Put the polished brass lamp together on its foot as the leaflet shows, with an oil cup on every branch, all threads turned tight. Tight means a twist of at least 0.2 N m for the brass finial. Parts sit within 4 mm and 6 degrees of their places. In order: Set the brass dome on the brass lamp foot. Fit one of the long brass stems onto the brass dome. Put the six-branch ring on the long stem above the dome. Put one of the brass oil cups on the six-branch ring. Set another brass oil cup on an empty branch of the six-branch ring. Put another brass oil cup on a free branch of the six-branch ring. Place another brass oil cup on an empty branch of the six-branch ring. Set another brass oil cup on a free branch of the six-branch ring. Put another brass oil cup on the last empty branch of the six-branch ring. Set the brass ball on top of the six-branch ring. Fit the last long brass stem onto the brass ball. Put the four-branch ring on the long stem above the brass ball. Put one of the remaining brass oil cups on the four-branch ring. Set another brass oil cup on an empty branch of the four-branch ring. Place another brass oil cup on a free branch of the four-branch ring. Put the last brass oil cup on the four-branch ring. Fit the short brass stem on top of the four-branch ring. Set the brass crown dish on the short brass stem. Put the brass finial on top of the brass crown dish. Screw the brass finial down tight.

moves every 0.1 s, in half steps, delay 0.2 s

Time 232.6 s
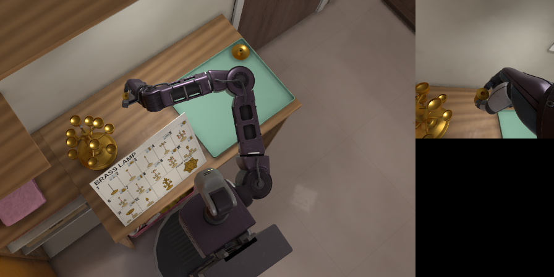C572 R451832397460591489474500596009t513525604i513555605m505538553r491535547l482535543e541788394

R399500443499488502500
R402504445502488501500
R409506448502488501500
R430514460501490503500
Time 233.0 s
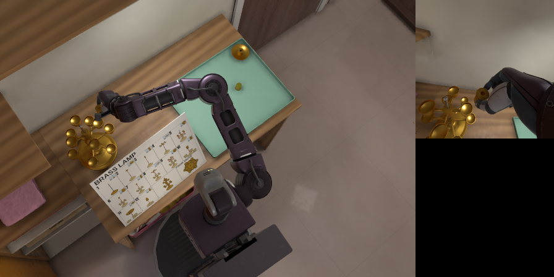C572 R427832383461591484464501593009t513525604i513555605m505538553r491535547l482535543e516790384

R458526476e464536483
R483524490501498503500e482532496
R497512496
hold
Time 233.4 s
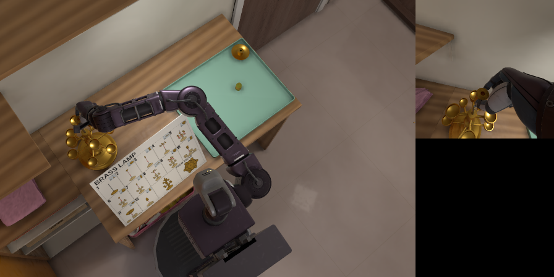C572 R415835376462591482458500591009t513525604i513555605m505538553r491535547l482535543e508794379

hold
hold
hold
hold
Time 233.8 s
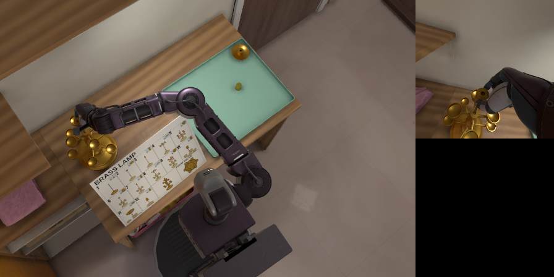C572 R414837376461590482458500591009t513525604i513555605m505538553r491535547l482535543e507796379

hold
R504500497
hold
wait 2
R502504496
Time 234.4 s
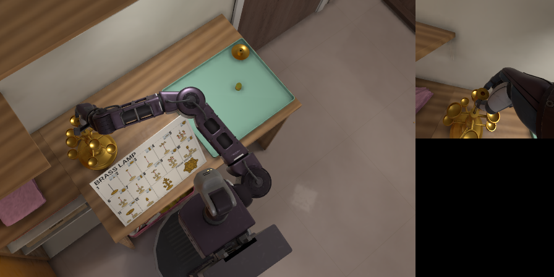C572 R415837376461590482458500591009t513525604i513555605m505538553r491535547l482535543e508796379

R501512494
R501520494
R500530496
R502552496
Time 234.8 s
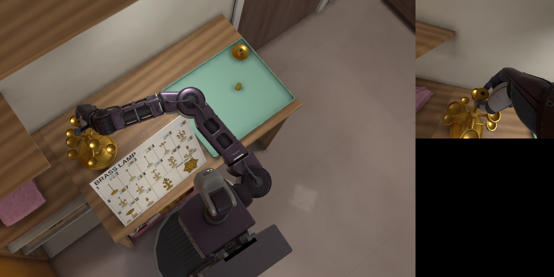C572 R415839375461590482458500591009t513525604i513555605m505538553r491535547l482535543e508797380

R502568496
R501564498
R499546497t501511497i501488497r500501500
R502526496t500504499i500496499r500501500
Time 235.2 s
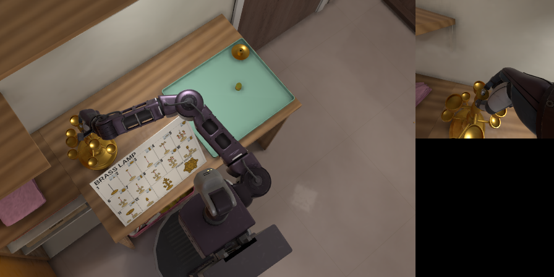C572 R415851375461591482458500591009t513525604i513555605m505538553r491535547l482535543e507803380

R502510496t500499500i500501500r500499500
R501502498t500497500i501503500r500499500
R501500498t501495500i501505500
Rt500492500i500507500m500499504r500500503l500500501
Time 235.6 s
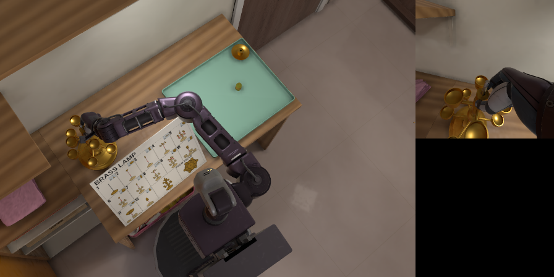C572 R415856375461590482458500591011t513524604i513556605m505538553r491535547l482535543e507808380

Rt500494500i500504500m500500505r500499503l500499505
Ri499502500m500500505r500499506l500499504
R506490501m500500505l500499502
R515472505m500499504l500500501
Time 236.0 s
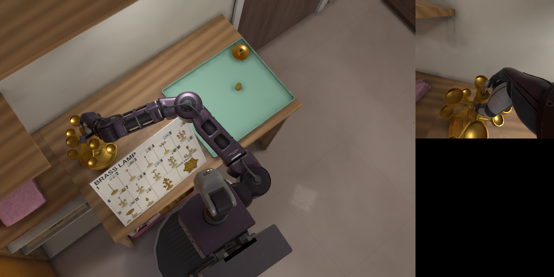C572 R415856375461590482458500591021t513517604i513562605m505537557r491534550l482534546e507808380

R535460514m500499504r500500502l500500501
R560462524r500500502
R581476534500506500500t499497500i500503500l501500501
R593496542501512498500l501500501
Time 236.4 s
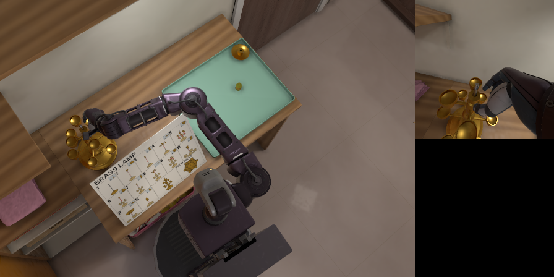C572 R420850378461590482458500591021t513516604i512563605m505536562r491534554l481534548e510805383

R596512545501516498500i500502500e583496539
R596522545498518499500t500499500l500500501e579502533
R594524545498520499500e580492527
R596526545501522498500e578488522
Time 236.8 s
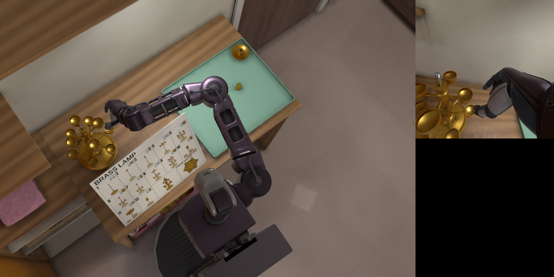C572 R439850387460590486466499594025t512513604i512565605m505536562r491534555l482534549e526803392

R596526545501522498500e580494518
R596526545499520497500e584506515
R594528545499520497500e579514511
R592526544500520500500e583514506
